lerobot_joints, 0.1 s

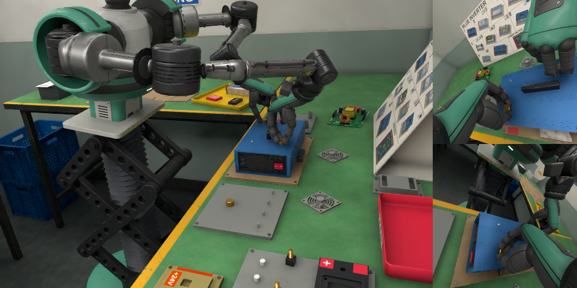R joints 93 15 -95 58 124 -93 -109, 495 -30 89, 1 0 -100, -87 49 -1, 9, tips 18 34 124, 23 58 125, 5 58 125, -10 42 56, -22 42 51. L joints 97 42 -105 131 47 -96 118, 414 109 88, 0 1 -100, -90 -45 -1, 9, tips 15 -35 123, 24 -57 125, 6 -59 125, -10 -42 56, -22 -42 51. Torso joints 240. Base. Camera 670 -931 492, -34 85 -41, 94 34 -8
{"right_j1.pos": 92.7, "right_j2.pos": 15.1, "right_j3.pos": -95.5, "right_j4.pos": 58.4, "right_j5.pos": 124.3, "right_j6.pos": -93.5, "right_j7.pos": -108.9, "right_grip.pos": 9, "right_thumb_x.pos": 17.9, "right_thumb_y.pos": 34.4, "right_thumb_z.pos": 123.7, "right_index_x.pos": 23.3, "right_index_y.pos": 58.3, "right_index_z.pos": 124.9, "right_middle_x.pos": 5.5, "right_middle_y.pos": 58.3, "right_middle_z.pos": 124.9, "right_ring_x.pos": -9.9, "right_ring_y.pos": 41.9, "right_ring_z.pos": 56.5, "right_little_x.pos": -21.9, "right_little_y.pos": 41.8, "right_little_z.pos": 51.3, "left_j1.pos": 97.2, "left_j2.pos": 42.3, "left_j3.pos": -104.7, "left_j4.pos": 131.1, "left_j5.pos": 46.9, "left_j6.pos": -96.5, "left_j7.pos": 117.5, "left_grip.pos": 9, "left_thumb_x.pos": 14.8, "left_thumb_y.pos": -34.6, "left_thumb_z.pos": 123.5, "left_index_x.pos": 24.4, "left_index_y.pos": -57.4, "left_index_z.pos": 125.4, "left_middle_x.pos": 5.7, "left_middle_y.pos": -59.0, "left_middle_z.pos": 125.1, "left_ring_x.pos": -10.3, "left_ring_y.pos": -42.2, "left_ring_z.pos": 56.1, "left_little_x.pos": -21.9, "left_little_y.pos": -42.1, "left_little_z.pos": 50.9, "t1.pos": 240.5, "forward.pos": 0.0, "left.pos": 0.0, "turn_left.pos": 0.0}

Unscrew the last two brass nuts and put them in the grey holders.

{"right_j1.pos": 93.7, "right_j2.pos": 4.1, "right_j3.pos": -98.3, "right_j4.pos": 46.6, "right_j5.pos": 119.3, "right_j6.pos": -107.6, "right_j7.pos": -133.2, "right_grip.pos": 0, "right_thumb_x.pos": 14.2, "right_thumb_y.pos": 56.4, "right_thumb_z.pos": 114.7, "right_index_x.pos": 21.8, "right_index_y.pos": 46.7, "right_index_z.pos": 120.3, "right_middle_x.pos": 5.1, "right_middle_y.pos": 46.5, "right_middle_z.pos": 119.1, "right_ring_x.pos": -10.7, "right_ring_y.pos": 42.6, "right_ring_z.pos": 55.8, "right_little_x.pos": -21.3, "right_little_y.pos": 41.0, "right_little_z.pos": 52.0, "left_j1.pos": 98.2, "left_j2.pos": 32.5, "left_j3.pos": -104.3, "left_j4.pos": 121.8, "left_j5.pos": 60.7, "left_j6.pos": -107.9, "left_j7.pos": 141.6, "left_grip.pos": 0, "left_thumb_x.pos": 18.1, "left_thumb_y.pos": -55.9, "left_thumb_z.pos": 114.6, "left_index_x.pos": 21.4, "left_index_y.pos": -45.3, "left_index_z.pos": 120.5, "left_middle_x.pos": 5.4, "left_middle_y.pos": -47.0, "left_middle_z.pos": 119.4, "left_ring_x.pos": -10.5, "left_ring_y.pos": -42.4, "left_ring_z.pos": 56.0, "left_little_x.pos": -21.2, "left_little_y.pos": -41.2, "left_little_z.pos": 51.3, "t1.pos": 240.3, "forward.pos": -0.1, "left.pos": 0.0, "turn_left.pos": 0.0}
